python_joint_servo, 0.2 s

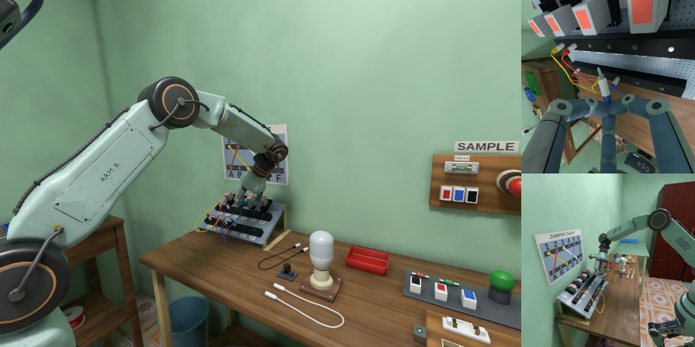R joints 11 30 76 38 76 95, 546 33 150, -1 58 -82, -50 -71 -49, 0, tips 0 -4 133, 7 4 134, -5 4 134. Torso joints 172. Base. Camera -100 -491 418, 82 55 -19, 55 -84 -5
arm.servo_j([0.201, 0.522, 1.329, 0.660, 1.324, 1.656])
arm.gripper.move(0.000)
arm.move_thumb(0.000, -0.004, 0.133)
arm.move_index(0.007, 0.004, 0.134)
arm.move_middle(-0.005, 0.004, 0.134)
torso.move(0.172)
base.move(0.000, 0.000, 0.000)

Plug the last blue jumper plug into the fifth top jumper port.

arm.servo_j([0.207, 0.567, 1.305, 0.701, 1.326, 1.913])
arm.gripper.move(0.025)
arm.move_thumb(0.000, 0.016, 0.114)
arm.move_index(-0.020, -0.012, 0.103)
arm.move_middle(0.021, -0.012, 0.103)
